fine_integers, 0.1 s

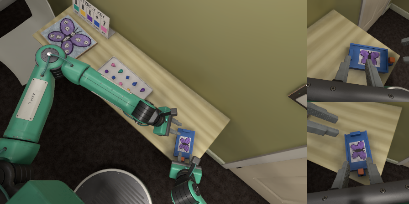R 506 -118 119, 57 32 -75, 49 -87 0, 34. L 579 -22 117, 34 -61 -72, -87 -49 0, 31. Base. Camera 355 -78 1006, 26 23 -94, 66 -75 0
50625,-11782,11904,-26978,-7085,-10095,3395,57854,-2163,11722,22460,-13241,9099,3063,0,0,0

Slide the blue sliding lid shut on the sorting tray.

50675,-11719,13966,-26990,-7079,-10068,3395,56346,-673,13204,22446,-13247,9057,3063,-2,1,-3
